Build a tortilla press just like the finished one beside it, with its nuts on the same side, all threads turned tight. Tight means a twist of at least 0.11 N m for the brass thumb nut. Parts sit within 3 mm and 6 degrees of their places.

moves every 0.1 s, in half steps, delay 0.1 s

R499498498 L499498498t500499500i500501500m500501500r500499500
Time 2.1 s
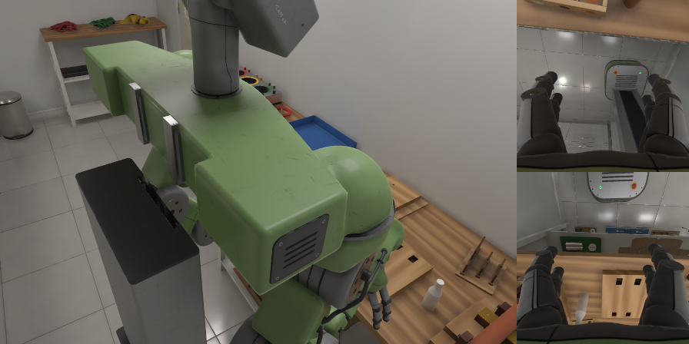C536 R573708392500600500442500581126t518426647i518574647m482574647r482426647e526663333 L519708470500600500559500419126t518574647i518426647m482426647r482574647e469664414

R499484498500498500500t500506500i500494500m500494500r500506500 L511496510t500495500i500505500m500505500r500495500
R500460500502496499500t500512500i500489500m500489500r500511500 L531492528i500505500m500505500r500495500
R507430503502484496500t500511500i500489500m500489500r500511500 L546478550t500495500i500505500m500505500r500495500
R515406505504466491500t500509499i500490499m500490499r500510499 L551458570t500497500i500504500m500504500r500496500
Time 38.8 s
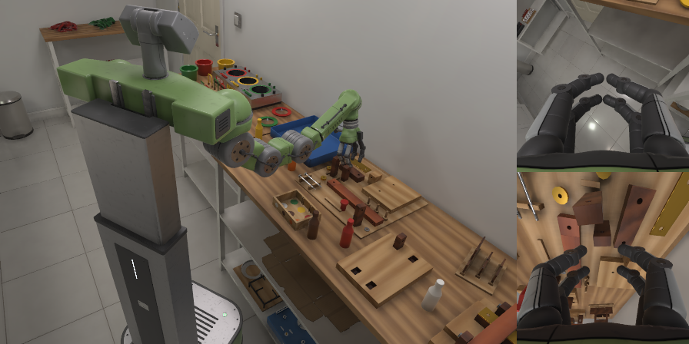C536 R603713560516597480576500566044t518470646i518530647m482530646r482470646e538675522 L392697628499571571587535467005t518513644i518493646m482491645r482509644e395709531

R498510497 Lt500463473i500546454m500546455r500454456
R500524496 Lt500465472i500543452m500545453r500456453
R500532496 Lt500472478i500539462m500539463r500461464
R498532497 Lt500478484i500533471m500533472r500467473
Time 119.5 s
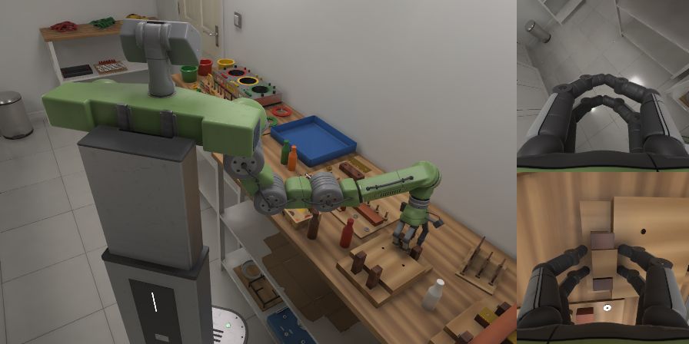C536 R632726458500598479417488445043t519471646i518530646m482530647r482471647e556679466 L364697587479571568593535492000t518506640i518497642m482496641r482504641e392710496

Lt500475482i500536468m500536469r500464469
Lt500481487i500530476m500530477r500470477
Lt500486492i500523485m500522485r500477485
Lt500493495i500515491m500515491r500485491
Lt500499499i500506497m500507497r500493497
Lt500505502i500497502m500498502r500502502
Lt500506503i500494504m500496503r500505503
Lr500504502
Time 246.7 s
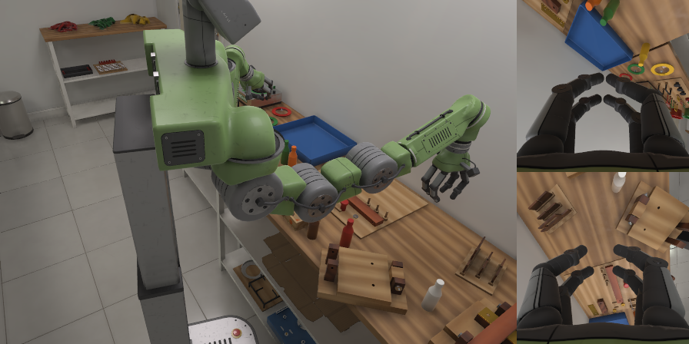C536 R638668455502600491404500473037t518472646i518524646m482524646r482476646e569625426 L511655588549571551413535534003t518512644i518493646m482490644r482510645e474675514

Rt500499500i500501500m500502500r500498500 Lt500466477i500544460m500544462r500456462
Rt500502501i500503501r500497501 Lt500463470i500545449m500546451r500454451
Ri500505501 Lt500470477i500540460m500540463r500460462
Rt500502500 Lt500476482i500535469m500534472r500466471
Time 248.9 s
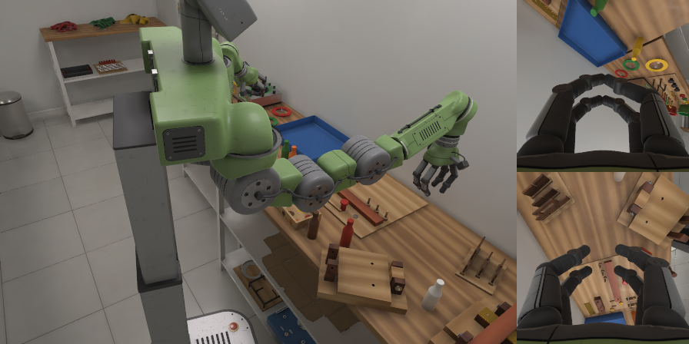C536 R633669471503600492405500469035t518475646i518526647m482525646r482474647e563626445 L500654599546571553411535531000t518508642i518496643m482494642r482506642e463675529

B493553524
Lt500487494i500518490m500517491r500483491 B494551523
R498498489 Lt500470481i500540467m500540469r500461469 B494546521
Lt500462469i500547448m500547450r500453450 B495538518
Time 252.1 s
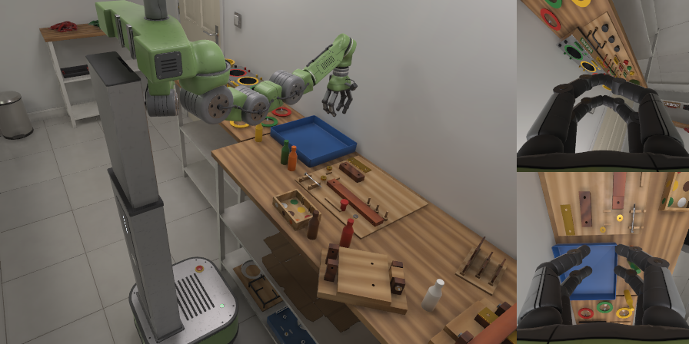C536 R584669584505600493415500447035t518475646i518526647m482525646r482474647e526626538 L424655676532571562407535508000t518505641i518497643m482496641r482505642e409675596

R496520498e501520502 L497520499t501490494i500520487m500518489r500481488e501522502
R498532497e503532501 L498532497t500496497i500511494m500509495r500490494e501534502
R500540496e501540502 L500540496t500501500i500502499m500501500r500498499e501542502
R500550496e500548500 L500548496t500505503i500495503m500494503r500505503e502550499
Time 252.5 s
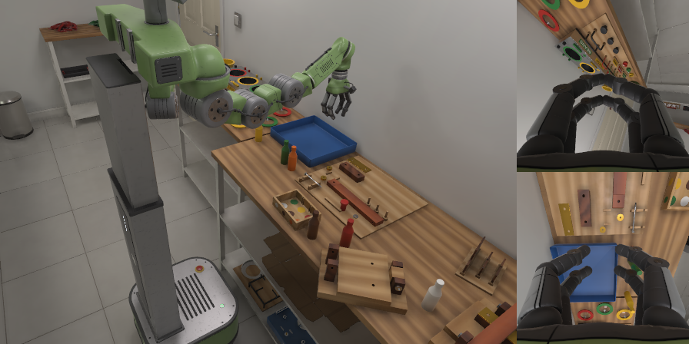C536 R583675585505600493415500447035t518475646i518526647m482525646r482474647e526633538 L424661677532571562407535508000t518508641i518497643m482495642r482506642e409682596

R500552496e500550500 L501550497t500504502e502550499
R497548495e500548500 L500548496i500497502m500496502e502550499
R497546495e500546500 L498546497t500485492i500521487m500520488r500480488e500548500
R498544497e501544502 L498544497t500469480i500541464m500541467r500459466e501546502
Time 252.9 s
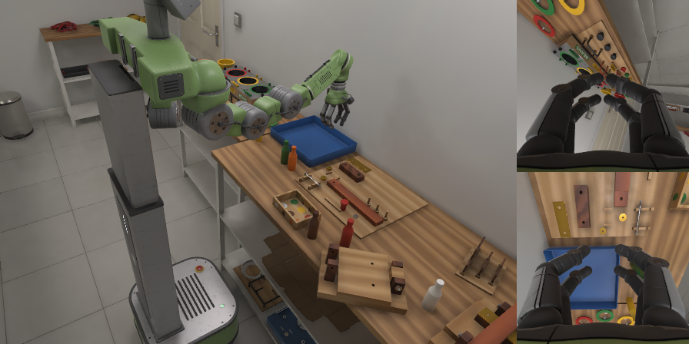C536 R584686584505600493415500447035t518475646i518526647m482525646r482474647e526644538 L424672676532571562407535508002t518511643i518493646m482490644r482509645e409692595

R498542497e501544502 L499542498t500463469i500546447m500547450r500453449e502544503
R498540497e501542502 L501540497t500469475i500542457m500541460r500458459e502542503
R498542497e500542500 L500540496t500475481i500537466m500535470r500464469e501542502
R498544497e500542500 L500542496t500482487i500531475m500529478r500470477e501544502
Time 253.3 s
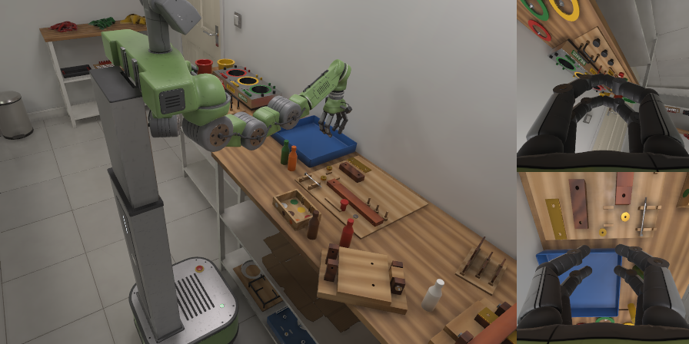C536 R584695585505600493415500447035t518475646i518526647m482525646r482474647e526653538 L424681677532571562407535508000t518505640i518497643m482496640r482505641e409702595

R497542495e500542500 L498542497t500487492i500524483m500521486r500478485e501544502
R497540495e500542500 L499540498t500493496i500516490m500514492r500485491e501542502
R500538496e501540502 L499538498t500498499i500508496m500506497r500493497e501540502
R500540496e503540501 L501538497t500504502i500498502m500497502r500502502e501542502
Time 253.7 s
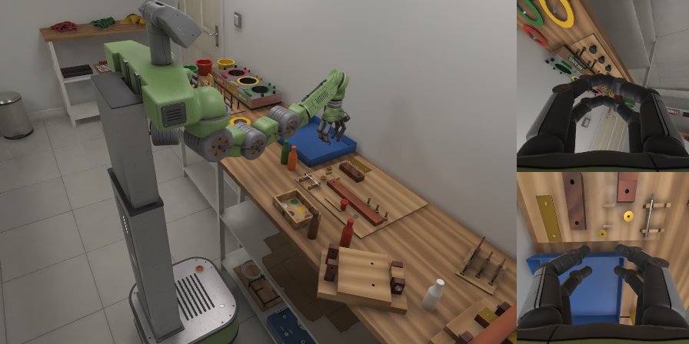C536 R583705584505600493415500447035t518475646i518526647m482525646r482474647e526662538 L424691677532571562407535508000t518507641i518497643m482495641r482505642e409711595

R498540497e501540502 L500540496t500505503i500496503m500495503r500505503e501542502
R498536497e501538502 L500536496e500540504
R498526497e501530502 L498526497t500494498i500510495m500509496r500491496e500530507
R498514497e501516502 L499512498t500475485i500534474m500533477r500466476e500518507
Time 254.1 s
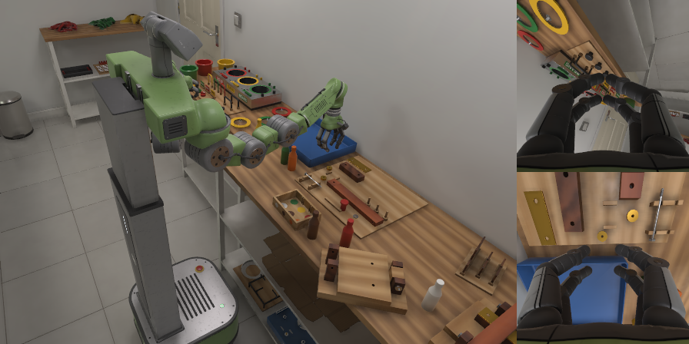C536 R584713584505600493415500447035t518475646i518526647m482525646r482474647e526670538 L424699676532571562407535508002t518512643i518493645m482491644r482509644e409719596

Lt500463472i500546451m500547455r500453454e502508503
Lt500467475i500542457m500542460r500457459
Lt500474481i500537467m500536470r500464469
Lt500480487i500531476m500529479r500470478
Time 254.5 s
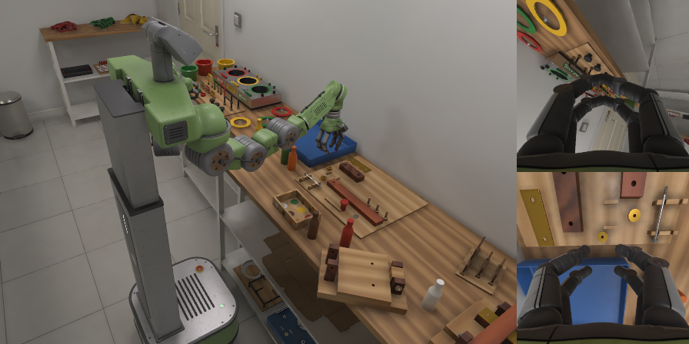C536 R584714584505600493415500447035t518475646i518526647m482525646r482474647e526671538 L424700676532571562407535508000t518506641i518497643m482496641r482505642e409720596

Lt500486491i500524484m500521486r500477485
Lt500492495i500515490m500513492r500485491
Lt500499499i500506497m500504498r500494497
R500502496 Lt500505502i500497502m500496502r500504502
R500514496 Lt500505502i500496503m500495503r500505502
R501532495 Lr500504502
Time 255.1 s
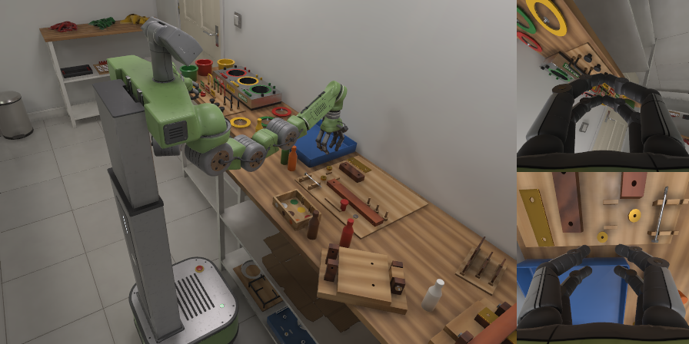C536 R584715584505600493415500447035t518475646i518526647m482525646r482474647e526672538 L424700677532571562407535508000t518511643i518495645m482492643r482508643e409720596

R500556496 Lt500488494i500517490m500517491r500483491
R500566496 Lt500470482i500539468m500539470r500461470
R500554496 Lt500462469i500546447m500547450r500453450
R500532496 Lt500468475i500542456m500542459r500458459
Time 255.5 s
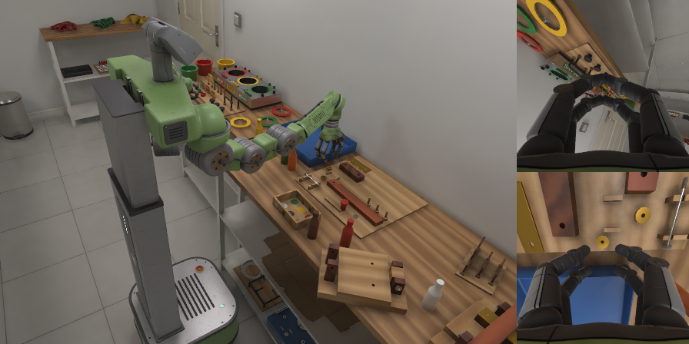C536 R584727584505600492415500447035t518475646i518526647m482525646r482474647e525679537 L424700677532571562407535508000t518506641i518497643m482496641r482504641e409720596

R498514497 Lt500475481i500537466m500536469r500464469
Lt501482487i500531474m500529478r500471477
Lt501488492i500524483m500522485r500478485
Lt500493496i500517490m500514492r500485492
Lt500498499i500508496m500506497r500493497
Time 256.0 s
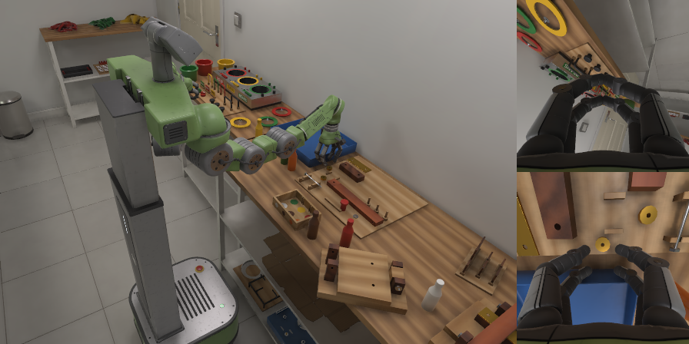C536 R584729584505600493415500447035t518475646i518526647m482525646r482474647e525680537 L424700677532571562407535508000t518507641i518497643m482494641r482505642e409720596

Lt500504502i500498502m500497502r500502502
Lt500505503i500495503m500495503r500505503
hold
Lt500488495i500517490m500516491r500484491
Lt500471482i500539468m500539470r500461470
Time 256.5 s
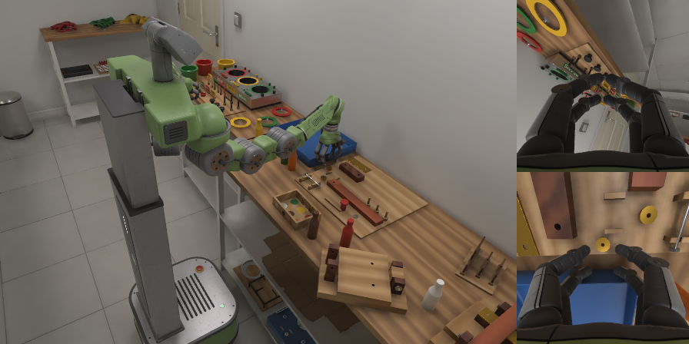C536 R584729584505600493415500447035t518475646i518526647m482525646r482474647e525680537 L424700677532571562407535508000t518509643i518496644m482493643r482507643e409720596

R497500499 Lt500463469i500546447m500547450r500453450
Lt500468475i500542457m500542460r500458459
Lt500475480i500537466m500535469r500464468
Lt500481487i500531475m500529478r500470477
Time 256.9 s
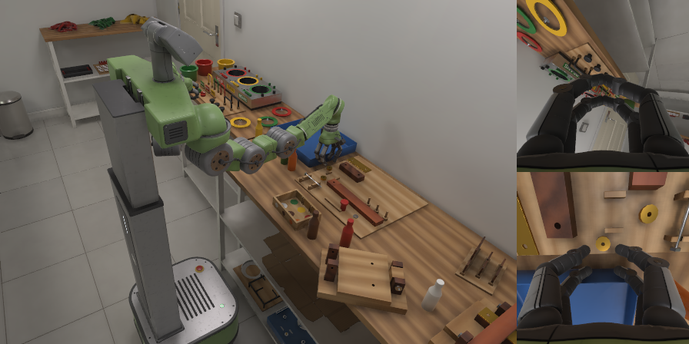C536 R584730585505600493415500447035t518475646i518526647m482525646r482474647e525680537 L424700677532571562407535508000t518507641i518497642m482495641r482505641e409720596

Lt500487491i500524483m500522485r500478484
Lt500493495i500516490m500514491r500485491
Lt500498499i500508497m500506497r500493497
Lt500504502i500498502m500497502r500502502
Lt500505503i500495503m500495503r500505503
Lm500496503
Lt500500501i500499501m500499501r500501501
Lt500482492i500524486m500524487r500476487
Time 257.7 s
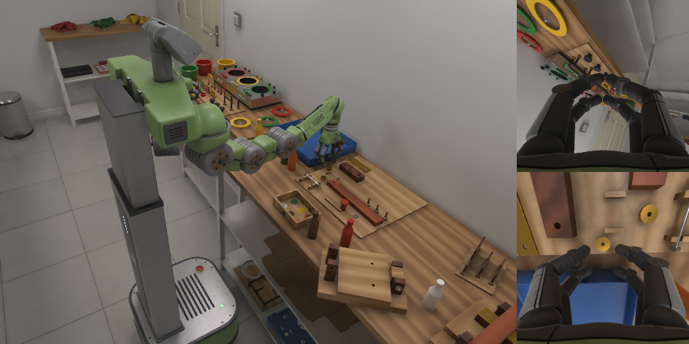C536 R584730585505600493415500447035t518475646i518526647m482525646r482474647e525680537 L424700677532571562407535508003t518512644i518493645m482490644r482509644e409720596

Lt500466479i500543463m500543465r500457465
R498500497 Lt500463469i500546448m500547451r500453450
R500514496500498500500 Lt500469475i500542457m500541460r500458459
R499530494 Lt500475481i500537466m500535470r500464469
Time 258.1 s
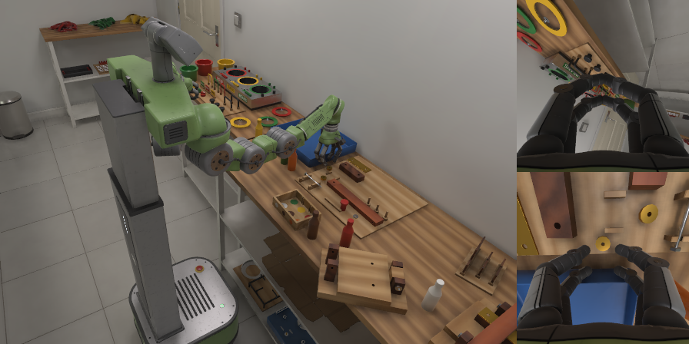C536 R584730585505600493415500447035t518475646i518526647m482525646r482474647e525681537 L424700677532571562407535508000t518505641i518497643m482496641r482504642e409720596

R499532494 Lt500482487i500531475m500528478r500471477
R500524496 Lt500488492i500524483m500521486r500478485
R498514497 Lt500494496i500515491m500513493r500487492
R498504497 Lt500499499i500506497m500504498r500495498
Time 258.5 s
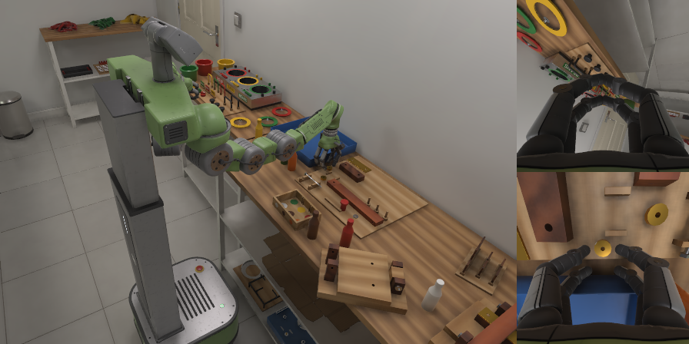C536 R584736584505600492416500446035t518475646i518526647m482525646r482474647e525684536 L424700677532571562407535508000t518506641i518497643m482495641r482505642e409720596

Lt500505502i500496502m500495502r500504502
Rt500502500i500497500m500498500r500503500 Li500495503m500495503r500505503
Rt500508500i500492500m500492500r500509500 Lt500504502r500504502
Rt500501500i500498500m500498500r500502500 Lt500485492i500522486m500521487r500479487
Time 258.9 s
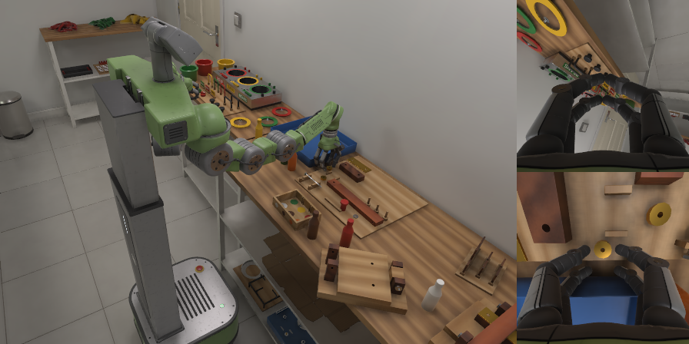C536 R584736584505600493416500446033t518476646i518525647m482525646r482475647e525684536 L424700677532571562407535508002t518511643i518493645m482491644r482509644e409720596

Rt500505499i500492498m500492498r500508498 Lt500468479i500542462m500542465r500458464
Rt500503500i500496500m500497500r500504500 Lt500463470i500546448m500546451r500454451
Ri500496500m500496500 Lt500470476i500540459m500540462r500460462
Rt500498500i500502500m500498501r500503501 Lt500476482i500535468m500534472r500465471
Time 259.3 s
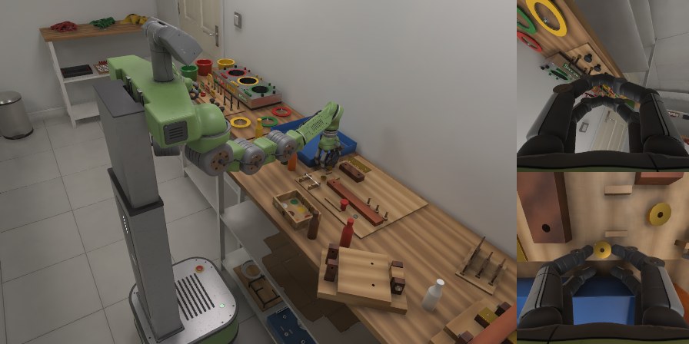C536 R584736584505600493416500446023t518480646i518520647m482518646r482483646e525684536 L424700677532571562407535508000t518505640i518497642m482496640r482505641e409720596

Rt500502499i500496499m500499500r500502499 Lt500482488i500529477m500527480r500472479
Rt500507498i500490497m500493498r500508497 Lt500489493i500522485m500520487r500479487
Rt500512496i500484494m500487494r500513494 Lt500494497i500515492m500512493r500487493
Rt500512496i500483494m500487495r500513495 Lt500500501i500506498m500504499r500495499
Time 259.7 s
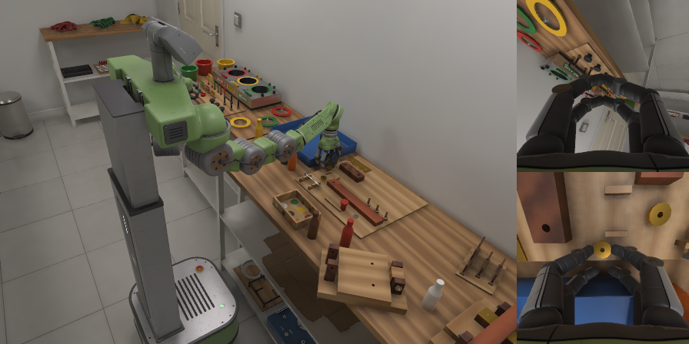C536 R584736584505600493416500446021t518481646i518518646m482511644r482490644e525684536 L424700677532571562407535508000t518506640i518496643m482495641r482505641e409720596

Rt500512496i500482493m500490496r500509496 Lt500505503i500497503m500495503r500504503
Rm500495498r500505498 Lt500505502i500496503m500495503r500505503
Ri500483494
Lt500485492i500522486m500522487r500479487
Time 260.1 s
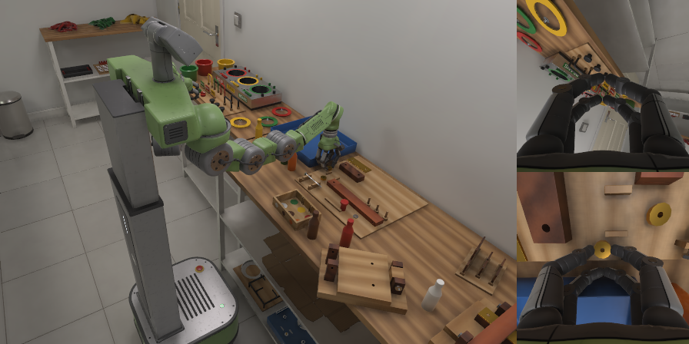C536 R584736584505600493416500446020t518482646i518518646m482507642r482494642e525684536 L424700677532571562407535508002t518512643i518493646m482490644r482509644e409720596

Lt500468479i500542462m500542465r500458465
Lt500463470i500545448m500546451r500454451
Lt500470476i500541458m500540462r500459461
Lt500476483i500536468m500534472r500465471
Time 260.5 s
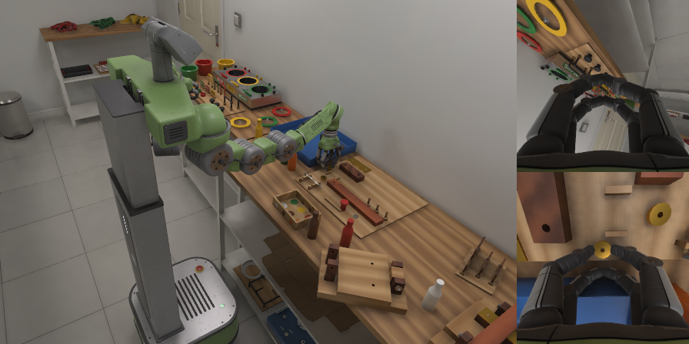C536 R584736584505600493416500446020t518482646i518518646m482507642r482494642e525684536 L424700677532571562407535508000t518506640i518497643m482496641r482505641e409720596

Lt500483488i500530476m500527480r500472479
Lt500489493i500523484m500520487r500479486
Lt500495497i500515491m500512493r500487492
Lt500499500i500506498m500504499r500495498
Lt500505503i500496503m500495503r500504503
Lt500505503m500495503r500505503
hold
Lt500488494i500518489m500517491r500483490
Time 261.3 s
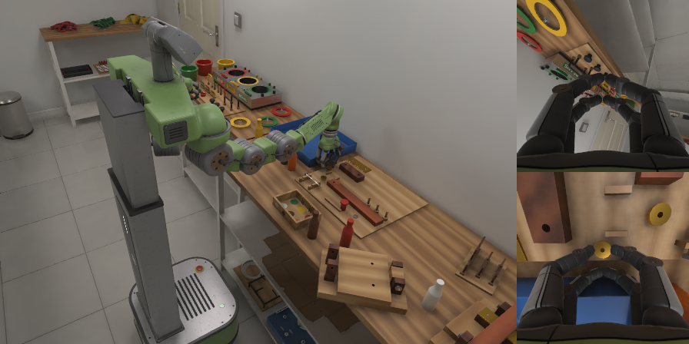C536 R584736584505600493416500446020t518482646i518518646m482507642r482494642e525684536 L424700677532571562407535508002t518512643i518493646m482491644r482510644e409720596

Lt500470481i500539467m500539470r500461469
Lt500462469i500546447m500547451r500453450
Lt500468475i500541457m500541460r500458460
Lt500475480i500537466m500535469r500464469
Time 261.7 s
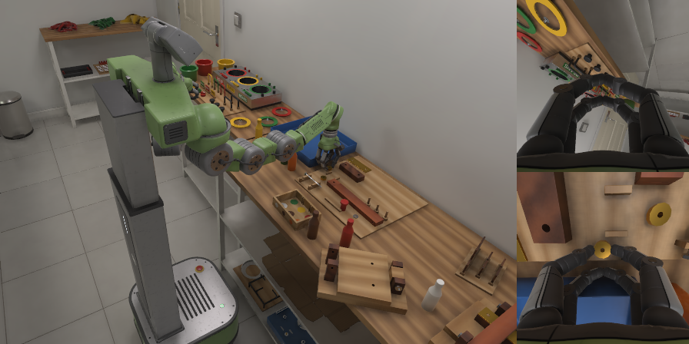C536 R584736584505600493416500446020t518482646i518518646m482507642r482494642e525684536 L424700677532571562407535508000t518507641i518497643m482495641r482505641e409720596

Lt500481487i500531475m500529478r500471478
Lt500487491i500524483m500522485r500478485
Lt500493496i500516490m500514492r500485492
Lt500498499i500508496m500506497r500494497
Lt500504502i500498502m500497502r500503502
Lt500505503i500495503m500495503r500505503
Li500496503
Lt500488495i500517491m500516492r500483492
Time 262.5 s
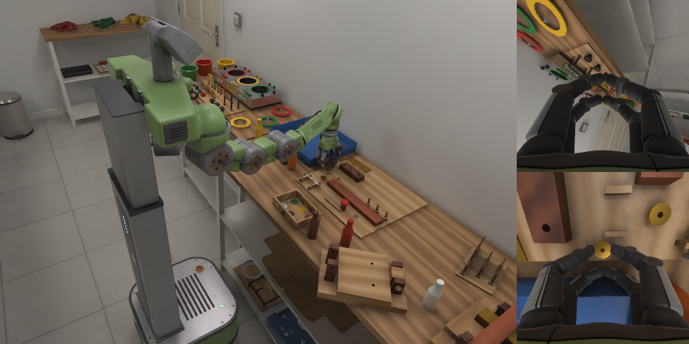C536 R584736584505600493416500446020t518482646i518518646m482507642r482494642e525684536 L424700677532571562407535508002t518512643i518493646m482491644r482509644e409720596

Lt500470481i500539467m500539470r500461470
Lt500462469i500546446m500547450r500453450
Lt500469474i500542455m500542458r500458458
Lt500475481i500537466m500536469r500464469
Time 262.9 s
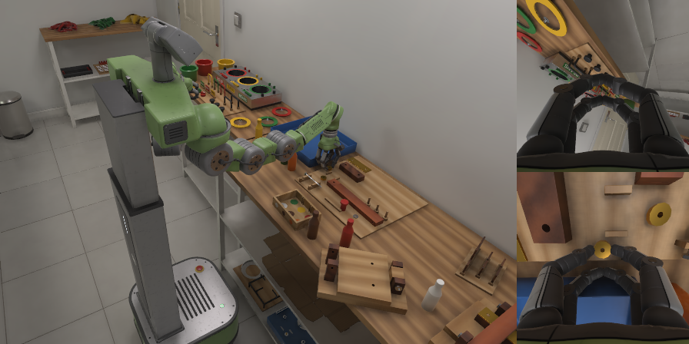C536 R584736584505600493416500446020t518482646i518518646m482507642r482494642e525684536 L424700677532571562407535508000t518505640i518496643m482495641r482505641e409720596

Lt500481486i500531474m500529477r500471477
Lt500488492i500524482m500522485r500478485
Lt500494496i500517490m500514492r500486492
R498490497 Lt500499499i500508496m500506497r500494497
R498468497 Lt500504502i500499502m500497502r500503502
R498442497501500502500 Lt500505503i500495503m500495503r500505503
R498420497 Li500496503
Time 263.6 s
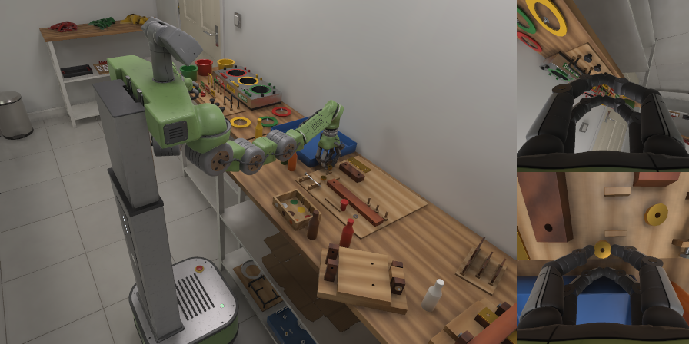C536 R584732584505600493416500446020t518482646i518518646m482507642r482494642e525681537 L424700677532571562407535508000t518509642i518495644m482493642r482507643e409720596

R498420497 Lt500488495i500517490m500516491r500484491
R498446497 Lt500471482i500539468m500539470r500461470
R498476497 Lt500463469i500546446m500547450r500453450
Lt500469475i500542456m500541460r500458460
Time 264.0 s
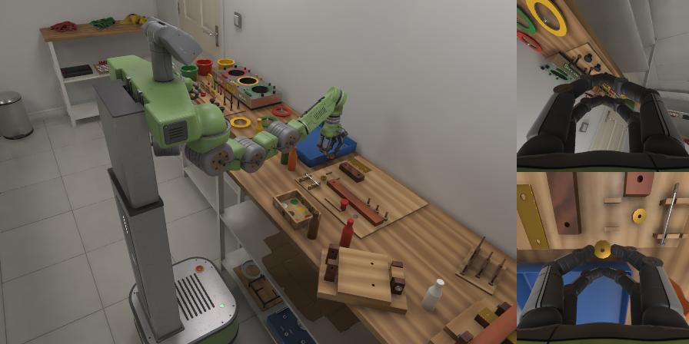C536 R584719584504600493416500446020t518482646i518518646m482507642r482494642e526673537 L424700676532571562407535508000t518506641i518497643m482495641r482505641e409720596

Lt500475481i500537466m500536469r500464469
Lt500482488i500531475m500529478r500471478
Lt500488492i500524483m500522485r500478485
Lt500493496i500517490m500514492r500485491
Lt500499499i500508496m500506497r500493497
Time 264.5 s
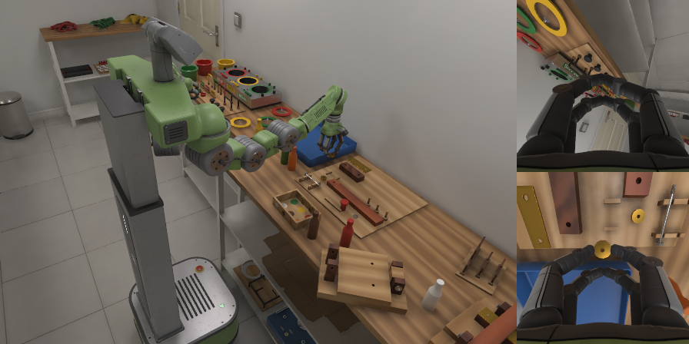C536 R584719584504600493416500446020t518482646i518518646m482507642r482494642e526673537 L424700676532571562407535508000t518507640i518497643m482495641r482505641e409720596

Lt500504502i500498502m500497502r500502502
Lt500505503i500495503m500495503r500505503
hold
Lt500490496i500515492m500514493r500486493 B500499500
Lt500472483i500538470m500537472r500463472 B500494498
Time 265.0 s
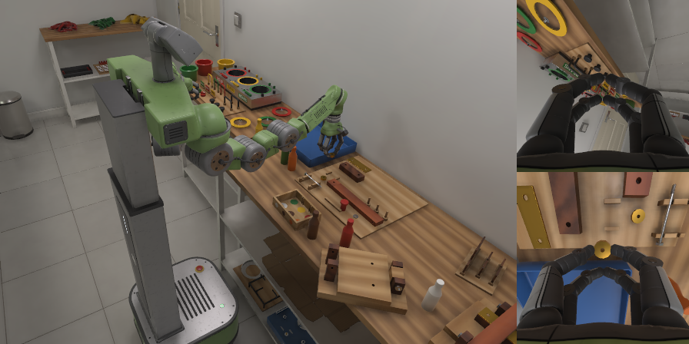C536 R584719584504600493416500446020t518482646i518518646m482507642r482494642e526673537 L424700677532571562407535508002t518512643i518493646m482491644r482509644e409720596

Lt500462469i500547447m500547450r500453450 B499485495
R500498493500500500500 Lt500468474i500542455m500542458r500458458 B498475491
Lt500475481i500538465m500536469r500464468 B497466488
Lt500481486i500532473m500530477r500470476 B496458485
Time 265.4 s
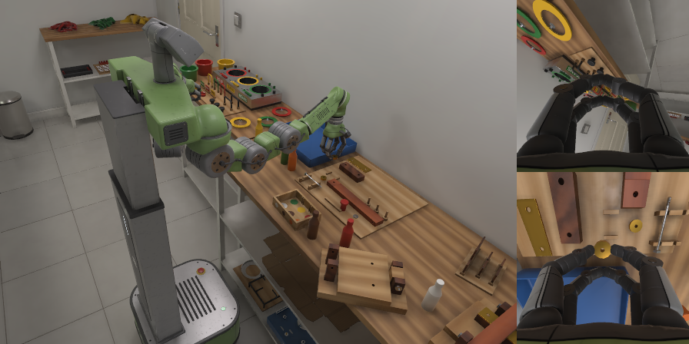C536 R590719572504600492414499448020t518482646i518518646m482507642r482494642e531673526 L432700668534571561407535510000t518504640i518496643m482496641r482504641e416720588

Lt500487491i500525481m500522485r500477484 B495450483
Lt500493495i500518489m500515491r500485491 B495444480
Lt500498499i500509496m500507497r500493497 B495439478
Lt500504503i500500502m500498502r500502502 B494436477
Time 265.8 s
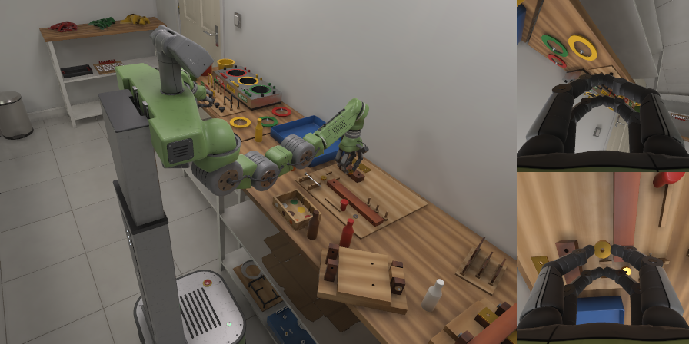C536 R602719546504600492412500452020t518482646i518518646m482507642r482494642e542673499 L449700649537571560408535515000t518507640i518497643m482495641r482505641e431720567

Lt500505503i500496503m500495503r500505503 B493432476
B493430475
Lt500490496i500514492m500514493r500486493 B493430475
Lt500472483i500537470m500537473r500463472 B493431475
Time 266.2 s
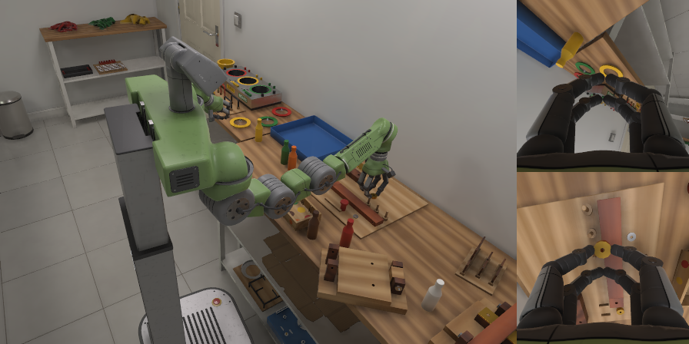C536 R617719506503600492409500459020t518482646i518518646m482507642r482494642e554673464 L472700621541571557409535522001t518511643i518494645m482491644r482509644e447720540

Lt500464471i500545450m500546454r500454453 B494433476
Lt500471478i500539462m500538465r500461464 B494437478
Lt500478484i500534471m500532474r500467474 B495442480
Lt500485490i500527480m500524483r500474482 B495448481
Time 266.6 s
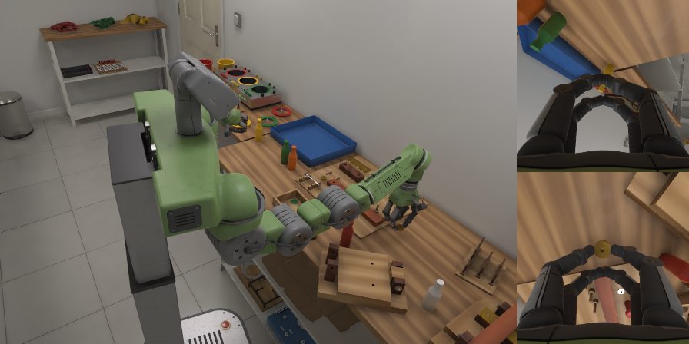C536 R629719467502600492406499465020t518482646i518518646m482507642r482494642e562673430 L492700591545571554411535528000t518505640i518497643m482496641r482505641e461720513

Lt500491494i500519488m500516490r500482489 B496455484
R496498500 Lt500497498i500511494m500508496r500491495 B497463487
Lt500502501i500501500m500500501r500500501 B498472490
Lt500505503i500495503m500495503r500505503 B498481493
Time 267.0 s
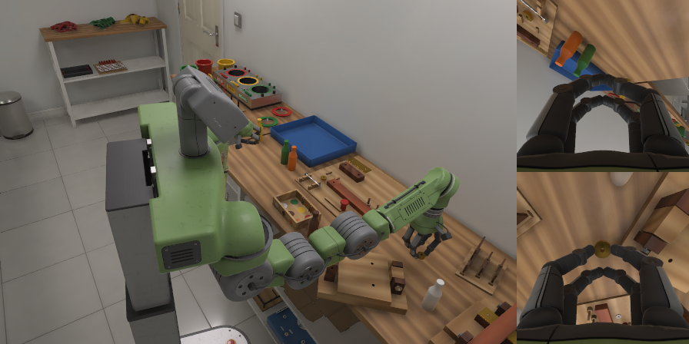C536 R635719441502600492405500470020t518482646i518518646m482507642r482494642e567673410 L504700571547571552412535532000t518508641i518497643m482495642r482506642e469720497

B499490496
Li500497502
Lt500482491i500525484m500524485r500475485
Lt500466477i500544459m500543463r500456462
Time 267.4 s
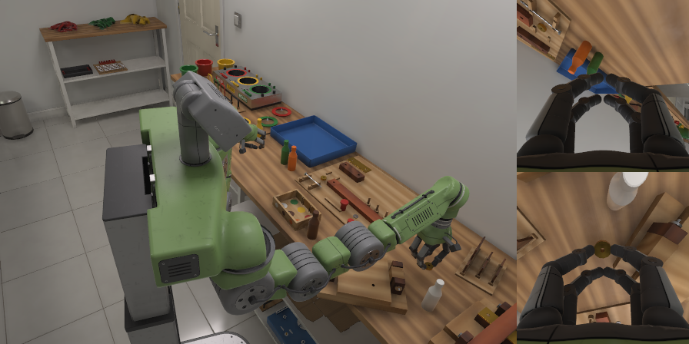C536 R635719436502600492404500471020t518482646i518518646m482507642r482494642e567673407 L506700568548571552412535533000t518509642i518496644m482494642r482506643e470720495

Lt500464469i500546447m500546451r500454450
Lt500471477i500541459m500540463r500460462
Lt500477482i500535468m500534472r500466471
Lt500484489i500529477m500527481r500473480
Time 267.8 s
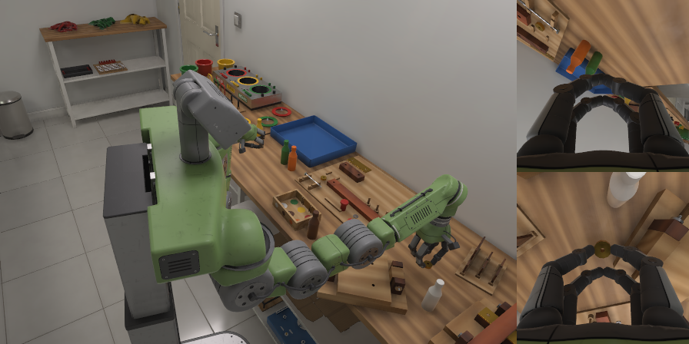C536 R635719436502600492404500471020t518482646i518518646m482507642r482494642e567673407 L506700568548571551412535533000t518505640i518497643m482496641r482504641e470720495

Lt500490493i500522484m500519487r500480486
Lt500495497i500514492m500512494r500488493
Lt500500501i500505498m500503499r500496498
Lt500506504i500495504m500494504r500505504
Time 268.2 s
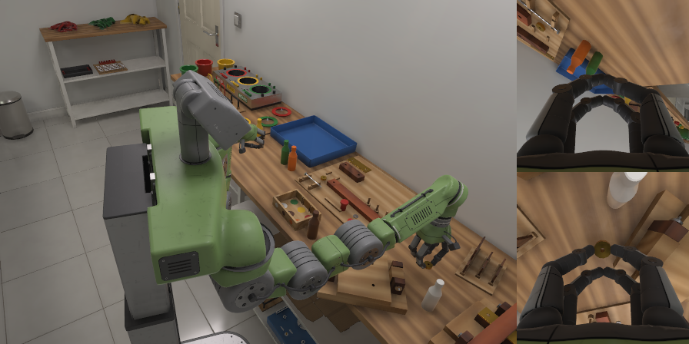C536 R635719436502600492404499471020t518482646i518518646m482507642r482494642e567673407 L506700568548571551412535533000t518507640i518497643m482495641r482506641e470720495

Li500496503r500505503
Lt500503501m500496502
Lt500485492i500521487m500520488r500480488
Lt500469480i500541465m500541467r500459467
